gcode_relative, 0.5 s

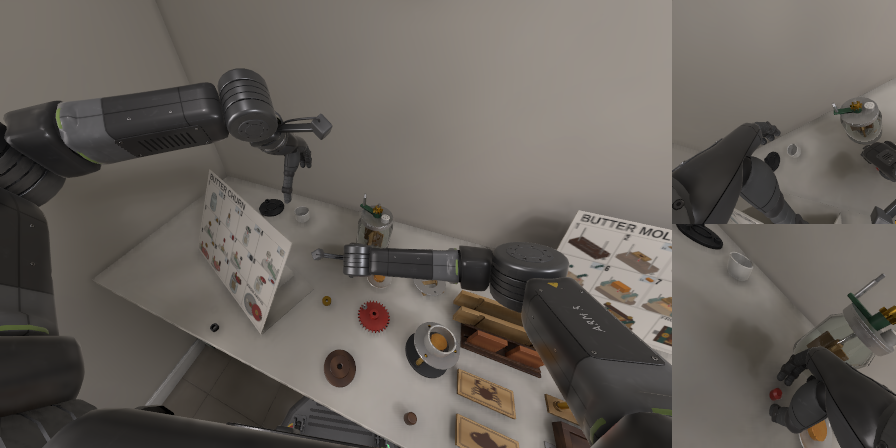R 483 8 25, 0 0 -100, 100 -4 0, 34, tips 15 22 124, 23 71 125, 6 71 125, -10 40 66, -22 39 59. L 498 153 343, 0 0 -100, -100 8 0, 96, tips 15 22 118, 21 -116 118, 4 -116 120, -13 -116 116, -28 -114 95. Base. Head 7 46. Camera 74 11 651, 69 9 -72, 12 -99 0

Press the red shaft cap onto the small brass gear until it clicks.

T1 G91 G1 X0.1 Y0.5 Z-4.6 A0.0 B0.0 C0.0 S23.6
T1 M100 (thumb) -0.1 5.6 0.0
T1 M100 (index) 0.0 -3.6 0.0
T1 M100 (middle) 0.0 -4.6 0.0
